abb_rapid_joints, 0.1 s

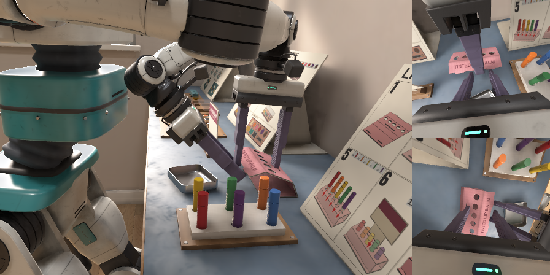R joints 82 18 -87 92 -94 93 -25, 433 -37 57, -6 -1 -100, -99 -16 6, 70. L joints 87 -10 -113 111 -133 101 -44, 389 -46 36, 69 11 -72, 16 -99 0, 45. Torso joints 326. Base. Camera 347 -691 293, -3 96 -29, 100 4 4
T_ROB_R: MoveAbsJ [82.2,18.1,-86.6,92.4,-94.0,92.6,-25.0], vmax, fine, tool0;
T_ROB_R: g_MoveTo 69.7;
T_ROB_L: MoveAbsJ [87.3,-10.0,-113.5,111.3,-132.8,101.4,-44.2], vmax, fine, tool0;
T_ROB_L: g_MoveTo 44.7;
Set_torso [326.2];
Set_base [0.0,0.0,0.0];

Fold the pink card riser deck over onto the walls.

T_ROB_R: MoveAbsJ [82.0,18.2,-87.1,92.5,-94.1,92.3,-24.9], vmax, fine, tool0;
T_ROB_R: g_MoveTo 69.9;
T_ROB_L: MoveAbsJ [91.4,-9.6,-108.8,114.0,-127.3,103.0,-44.9], vmax, fine, tool0;
Set_torso [325.3];
Set_base [0.1,0.0,0.0];
